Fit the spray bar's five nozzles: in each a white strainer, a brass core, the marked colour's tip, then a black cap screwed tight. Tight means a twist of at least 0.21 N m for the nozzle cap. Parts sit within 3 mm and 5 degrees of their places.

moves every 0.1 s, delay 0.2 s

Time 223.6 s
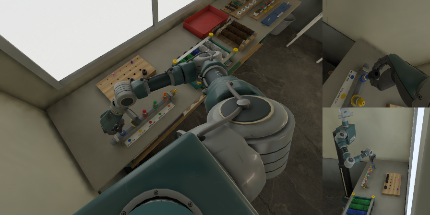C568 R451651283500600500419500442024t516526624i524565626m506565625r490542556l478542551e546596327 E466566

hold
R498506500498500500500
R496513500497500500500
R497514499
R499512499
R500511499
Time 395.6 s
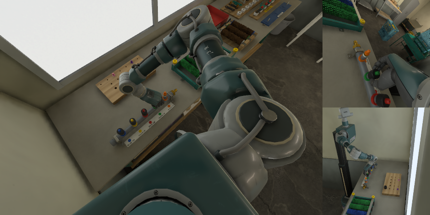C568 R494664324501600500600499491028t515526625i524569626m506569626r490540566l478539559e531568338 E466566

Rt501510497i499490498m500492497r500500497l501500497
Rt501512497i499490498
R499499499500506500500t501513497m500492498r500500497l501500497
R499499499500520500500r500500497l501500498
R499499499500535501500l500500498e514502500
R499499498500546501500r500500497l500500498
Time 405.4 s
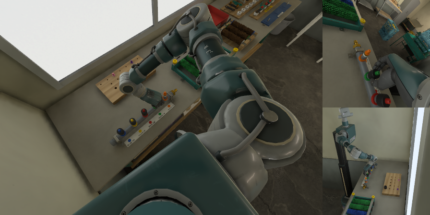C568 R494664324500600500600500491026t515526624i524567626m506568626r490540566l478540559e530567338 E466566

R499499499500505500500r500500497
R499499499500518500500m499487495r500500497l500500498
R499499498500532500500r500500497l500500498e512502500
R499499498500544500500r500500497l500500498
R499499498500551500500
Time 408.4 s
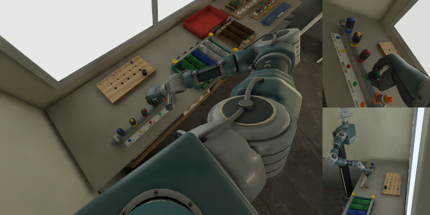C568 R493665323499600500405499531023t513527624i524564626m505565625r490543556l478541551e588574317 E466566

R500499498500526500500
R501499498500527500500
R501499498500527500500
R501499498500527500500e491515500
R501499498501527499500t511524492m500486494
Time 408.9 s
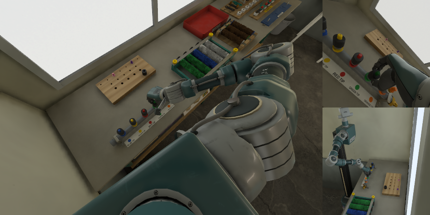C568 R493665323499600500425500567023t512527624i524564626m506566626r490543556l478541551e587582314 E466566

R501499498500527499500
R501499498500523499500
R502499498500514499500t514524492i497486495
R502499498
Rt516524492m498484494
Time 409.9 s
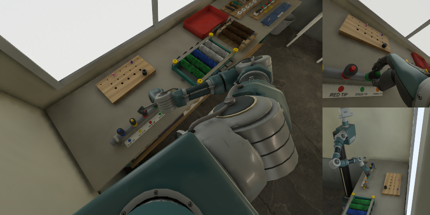C568 R493665323499600501467499594022t510528623i525563626m506567626r490543556l478541551e581591314 E466566

R502499498500505499500
hold
hold
Rt512516496i497491497m499489496
R502500498499503499500t503504499i499498499m500497499
Rt500499500i500501500m500501500
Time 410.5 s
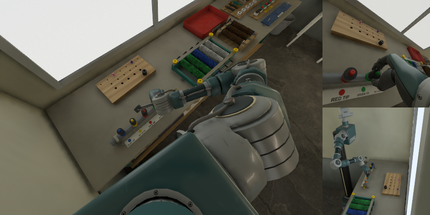C568 R493665323499600501474499597023t511527624i525563626m506567626r490543556l478541551e579593314 E466566

Rt500498500i500501500m500501500
Rt501498500i500502500m500501500
R502500499t501497500i499502500m500502500
Rt502494500i499508499m500506499r500499502l500499501
R501498499t503491501i499512499m500508499r500498504l501497503
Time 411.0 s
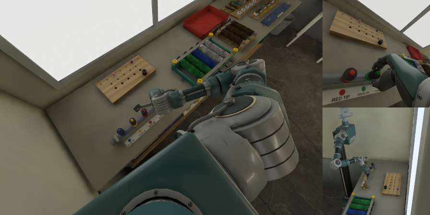C568 R493665323499600500477500597030t511524624i525568626m506571627r490543556l478541551e579594314 E466566

R500491498500499499500t503494501i498511499m500506499r500499503l501498505
R499483498500498499500i499504500r500499506
R497475499500496500500t502499500e504485506
R495470501500493500500m500499500r500499505l500501503e505481507
R492474504500489500500i500499500r500500502l500500504e506481506
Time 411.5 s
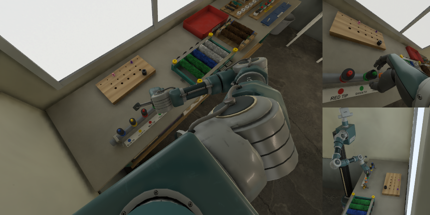C568 R493658323500600500474500597046t514517624i524578625m506577625r490541563l479539556e579591316 E466566

R488482506500484500500r500500502l500500502
R487487508501482500500l500500501
R487489508500481500500l500500501
R487491507500481500500
R487492507500481500500
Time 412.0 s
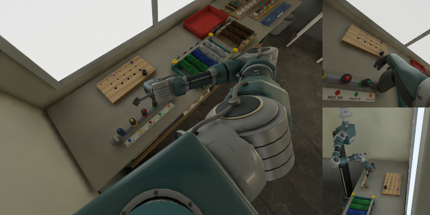C568 R487649327500600500448500586045t515517624i524577625m506576625r490540566l478539559e582583318 E466566

R487493507500481500500
R487493507500482500500
R487493507500482500500
R487493507500481500500
R487493507500481500500
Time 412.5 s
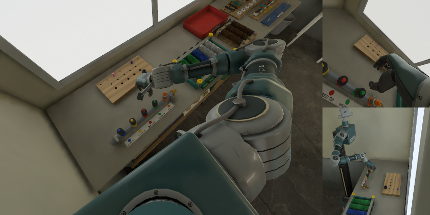C568 R481645332500600500422500563045t515517624i524577625m506576625r490541566l478539560e581578320 E466566

R486493507500482501500
R486493507500482501500
R487494507500481500500e491490509
R487493507501481500500
R487493507501481500500
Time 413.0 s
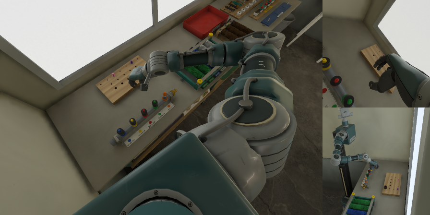C568 R474642336500600499405500532045t515517624i524577625m506576625r490541566l478539560e577574324 E466566

R487493507500481500500
R487493507500482500500
R487493507500482500500
R487494507500481500500
R487494506500482500500
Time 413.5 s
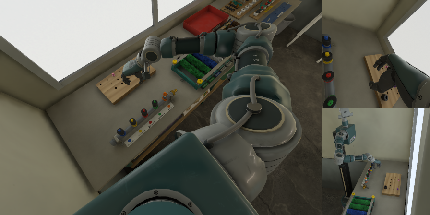C568 R467639341500600500400500499045t515517624i524577625m506576625r490541566l478539560e570572329 E466566

R489494504500485500500
R494496502501491500500
R498498500
hold
R500499498500500500500
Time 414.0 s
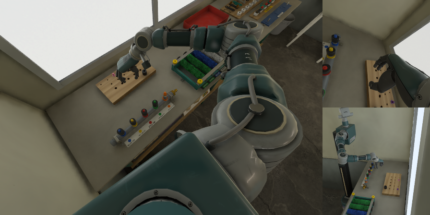C568 R463636344500600500403500477045t515517624i524577625m506576625r490541566l478539560e564573331 E466566

hold
hold
hold
Re501506498
Re501513496
Re501521493
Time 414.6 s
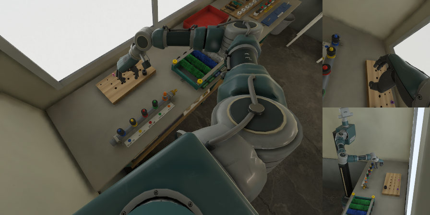C568 R463636344500600500403500477045t515517624i524577625m506576625r490541566l478539560e564574331 E466566

Re501522492
Re500521492
Re499521492
Re498522491
R501500499e497521491
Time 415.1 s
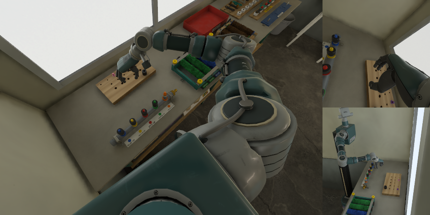C568 R463636344499600500403499477045t515517624i524577625m506576625r490541566l478539560e564585327 E466566

Re498513494
hold
hold
R499499499
R500494503500502500500
R502489508500504500500
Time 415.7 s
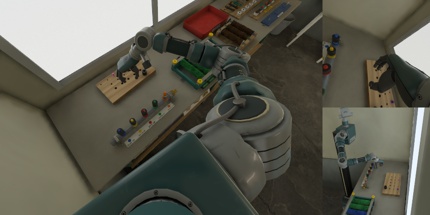C568 R463636344499600500403499477045t515517624i524577625m506576625r490541566l478539560e563590325 E466566

R506490520500509500500
R509495532500514500500
R510499540501517500500
R510502541501518500500
R510504541500518499500
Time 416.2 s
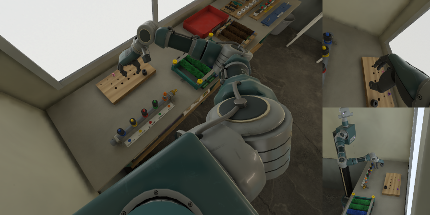C568 R466633355499600499400499493045t515517624i524577625m506576625r490541566l478539560e564588325 E466566

R510504541500518500500
R510507541501518500500
R510514539501517500500
R508527532501514500500
R506541524501511500500
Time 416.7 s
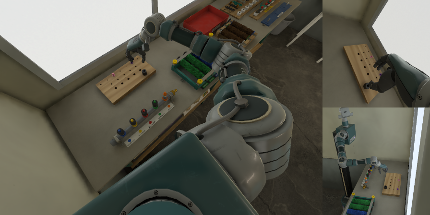C568 R472638380500600499404500529045t515517624i524577625m506576625r490541566l478539560e562588326 E466566

R504550514501507499500
R502552507501504499500
R501547503501502500500e484515496
R501541501
R501529500
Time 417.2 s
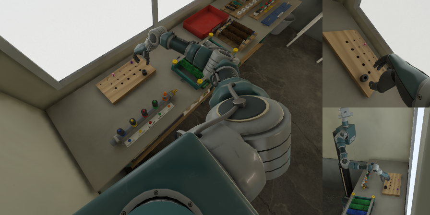C568 R474662388500600500409500541045t515517624i524577625m506576625r490541566l478539560e554597324 E466566

R500520497500500500500
R499509498
hold
hold
R500498498
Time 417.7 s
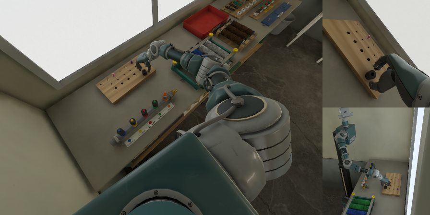C568 R474672389500600500409500541045t515517624i524577625m506576625r490541566l478539560e550600323 E466566

R500499498
R499505498
R497511499
R497514498
R499512498
R501507498
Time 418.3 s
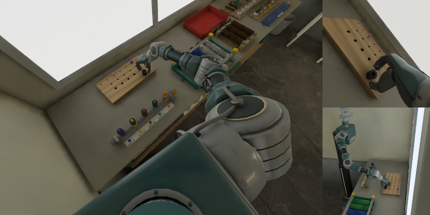C568 R473676389500600500409500541045t515517624i524577625m506576625r490541566l478539560e548602322 E466566

hold
hold
hold
Rt500505500i500495500m500495500
R499499498
Ri500495500m500495500
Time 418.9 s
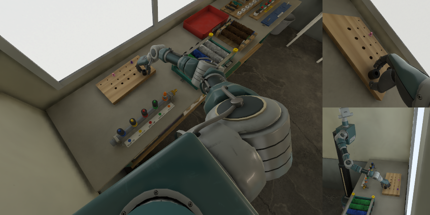C568 R473678389500600500409500541044t515517624i524576625m506576625r490541566l478539560e547603322 E466566

Rt500504500i500495500m500495500
Rt500504500i500495500m500495500
Rt500504500i500495500m500495500
Rt500504500i500495500m500495500
Rt500499500i500495500m500499500
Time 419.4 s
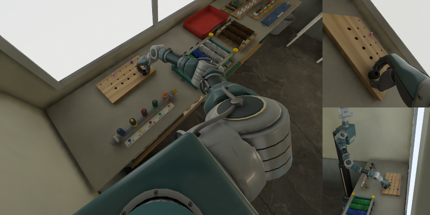C568 R473678389500600500409500541029t515524624i524568625m506567626r490541566l478539560e547603322 E466566

Ri500498500
R500499499t500506499m500497499l501500499
Rt501513497i499498499m500494498r500500497l501500497
Rt501510498m500496498
R500495498t501510498i499496499m500495498r500500497
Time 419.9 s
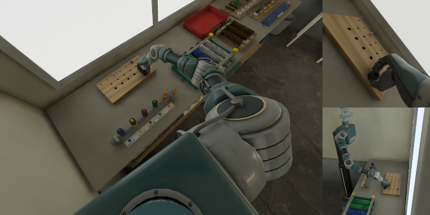C568 R473678389500600500409500541027t515524624i524565626m506566626r490540566l479539559e546603322 E466566

R500487498r500500497l501500498
R500478498t501510498m500494498l501500498
R500469497i499495499r500500497l500500498
R503461494500498500500r500500497l500500498
R507455487500495500500t501511498l500500498
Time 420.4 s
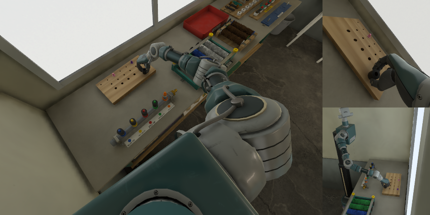C568 R473672389500600500409500541025t515526624i524566625m506566625r490540561l479539555e551600323 E466566

R513459478500491500500t501512497m500494498r500501497l500501498
R520471469500486500500t501513497i499494498m500493498l500501498e535484497
R524483463500483500500t501514497
R526492460499482499500r499501499l500501499
R525495460499482499500m500493497l500501499
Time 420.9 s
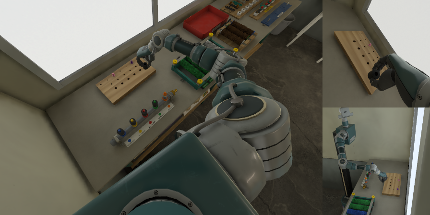C568 R482653377500600501403500523025t515526624i523565625m506566625r491541557l479540552e568591322 E466566

R525496461499482500500
R525496461499482500500r500501499
R526496460499482500500
R526496460500482500500
R525496461500482500500
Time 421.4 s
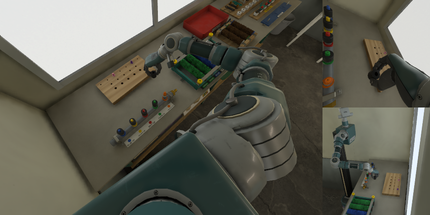C568 R495650357500600500400500490025t515526624i523565625m506565625r490542556l478541551e584584315 E466566

R524498463499483500500
R522501466499484500500
R517506473500488499500
R510510483500492499500
R505509491
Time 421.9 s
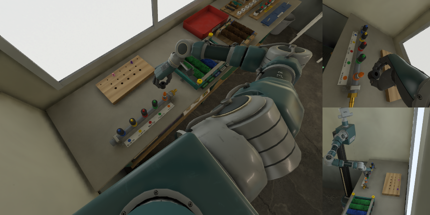C568 R506650340500600500407500464025t515526624i523565625m506565625r490542556l478541551e594575310 E466566

R501504497499499500500
R500501498
hold
hold
R498503498
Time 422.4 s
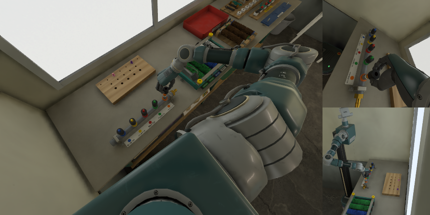C568 R509653337500600500409500459025t515526624i523565625m506565625r490542556l478541551e594576310 E466566

R497507498
R497510498
R499511498e498503501
R500511499
R500510499
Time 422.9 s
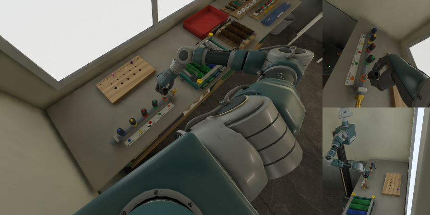C568 R508656337500600500409500459025t515526624i523565625m506565625r490542556l478541551e593578310 E466566

R499510498
R499510499
R499508499
R500507499
R500505498
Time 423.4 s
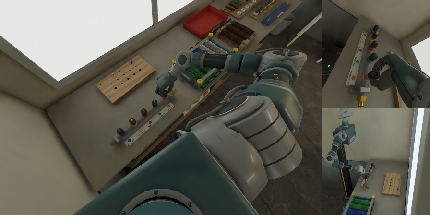C568 R508662337500600500409500459025t515526624i523565625m506565625r490542556l478541551e592581310 E466566

R500503498
R500501498
R500500498501502500500
R500500499501512500500
R500500499500523500500
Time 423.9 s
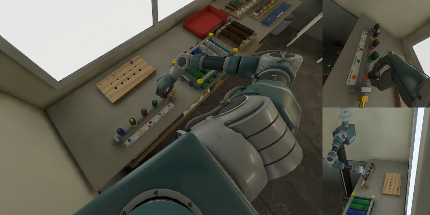C568 R508664337500600500409500459025t515526624i523566625m506566625r490542556l478541551e592582310 E466566

R500500499500528500500
R500500499500527500500
R500500498500525501500
R500499498501522501500
R499499498500520500500
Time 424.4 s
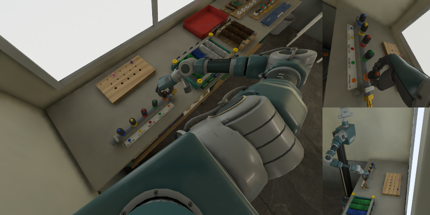C568 R508664337500600500400500504025t515526624i523566625m506566625r490542556l478541551e596576308 E466566

R499499498500520500500
R499499498500520500500
R499499498500520500500
R499499498500521500500
R499499498500523500500
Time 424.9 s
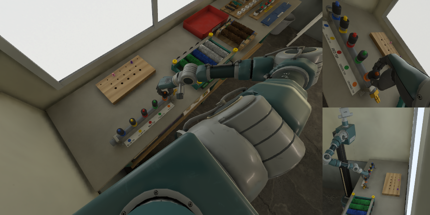C568 R508664337501600500408501540025t514526624i523566625m506566625r490542556l478541551e598575305 E466566

R499499498501526501500
R499499498501531501500
R499499498500537500500
R500499499500541500500
R500499499501543500500
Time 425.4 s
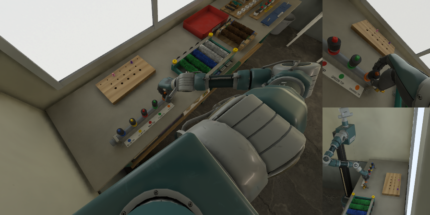C568 R508664337500600500435500576025t514527624i523566625m507566625r490542556l478541551e598587297 E466566

R500499498501545500500e474551478
R500499498500546500500
R500499498500545500500
R500499498500540500500
R500499498500532499500
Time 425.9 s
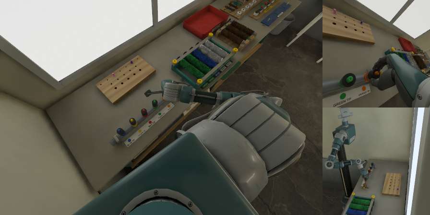C568 R508664337499600500510500600025t515527624i524566625m507567625r490542556l478541551e584614286 E466566

R500499498500519499500
Re494503502
hold
hold
Rt502509498i500494499m499494498
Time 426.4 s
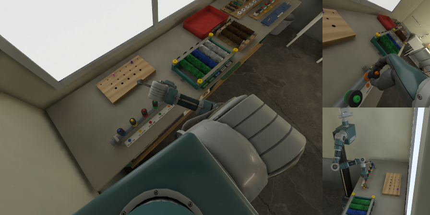C568 R508664337500600500547500588025t515527624i524566625m507566625r490542556l478541551e574622284 E466566

R500499498500498500500t500503499i500498499m500498499
Rt500499500i500501500m500501500
hold
Rt499498500i499502500m500502500
R500499499500497500500t499498500i499502500m500502500
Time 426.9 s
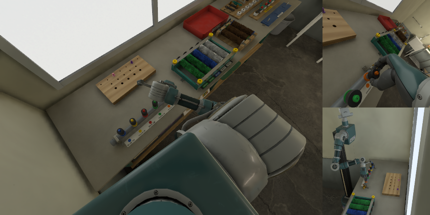C568 R508664337500600500545500589028t516525624i524568625m506568626r490542556l478541551e574621284 E466566

R500499499500484499500t499494500i499506500m500506500r500499501l500499501
R499500499500470499500t500492500i500508500m500508500r500497503l501498503
R499499499500458500500t500494500r500498506l500498505
R499499499500450500500l500499503e547444521
R499499499500446500500l500500502
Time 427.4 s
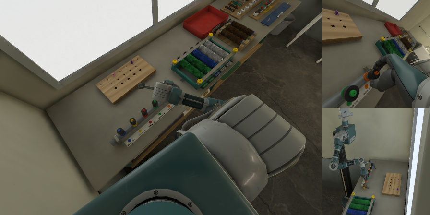C568 R508664337501600500517500599041t515519624i523575626m507575626r490540558l479540553e586612287 E466566

R499499498499447500500r500500502l501500502
R498499498499451500500r500500502
R498498499500455501500r500500502
R500499500500461501500r500500502l500500502
R501499500500466501500r500500502
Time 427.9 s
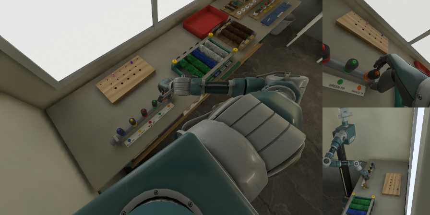C568 R507664337502600500431501573045t515517624i524577625m506577626r490540563l479539557e599583300 E466566

R500499500500471500500r500500502l500500502
R500498500500474500500
R500499500500474500500
R500499499500474500500
R499500498500472500500
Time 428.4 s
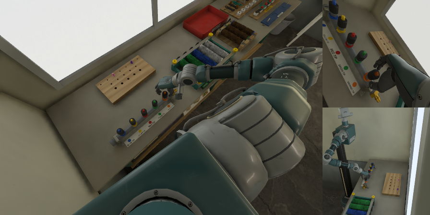C568 R508664337501600500403501524045t515517624i524577625m506577626r490540566l478539559e597574308 E466566

R499500498500468500500
R499499498499462500500
R499499498499456500500
R498499499500450500500
R499499498500447500500e466522518
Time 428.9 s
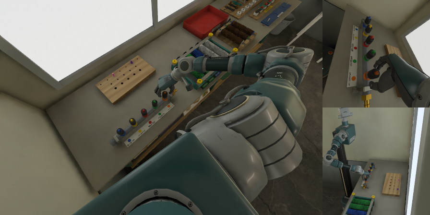C568 R508664337500600500406500465045t515517624i524577625m506577626r490540566l478539559e590581311 E466566

R500499498500447499500
R500500499500447499500
R500500499501446499500e462509519
R500500499501446499500
R500500499501446499500
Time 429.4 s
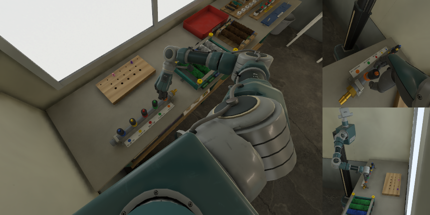C568 R508663337499600500486500401045t515517624i524577625m506577626r490540566l478539559e572590320 E466566

R500500498501447498500e471501512
R500500499501451498500
R500500499501459499500e483490511
R500500498501471500500e489486511
hold
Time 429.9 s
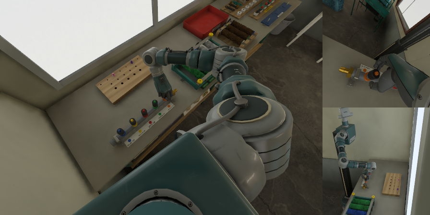C568 R508663337499600500569500427045t515517624i524577625m506577626r490540566l478539559e560589327 E466566

R500500499500497499500
hold
R500500499500500500500
hold
R500499498
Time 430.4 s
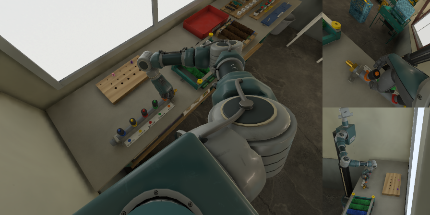C568 R508663338500600500577500436045t515517624i524577625m506577626r490540566l478539559e558587328 E466566

Rt500505500i500495500m500494500
R499500498
Rt500505500i500495500m500494500
Rt500504500i500495500m500494500
Rt500504500i500495500m500494500
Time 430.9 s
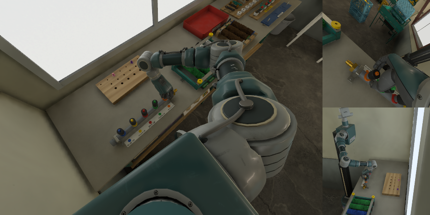C568 R508663337500600500577500436036t515521624i524572625m506571626r490540566l478539559e558587328 E466566

Rt500504500i500495500m500494500
Rt500505500i500495500m500499499
Rt500505500i500499500
Rt500504499i500498499m500496498
Rt501508497i499495498m500492498r500500497l500500498
